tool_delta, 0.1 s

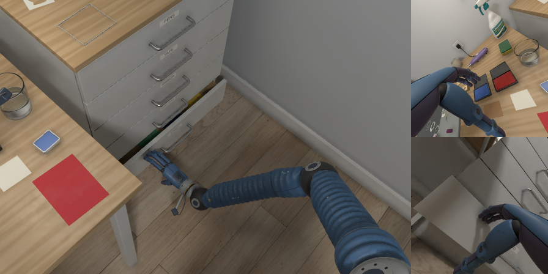R -68 1483 716, -58 63 51, -47 -77 42, 116, tips 15 -27 139, 23 110 142, 6 111 142, -11 111 138. L -393 702 352, 0 100 0, 89 0 -45, 116, tips 15 27 139, 23 -111 142, 6 -111 142, -10 -112 137. Camera 1637, 8 86 51, 100 -9 0

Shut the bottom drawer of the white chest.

R500515518502500500500t500500501i501504499m500500500r500500500 L500500500
